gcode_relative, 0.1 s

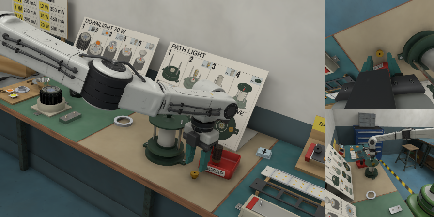R 664 -502 906, 0 0 -100, 31 95 0, 42. Camera -275 -771 1552, 83 35 -44, 43 -90 10

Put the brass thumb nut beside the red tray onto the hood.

G91 G1 X0.0 Y0.0 Z-7.0
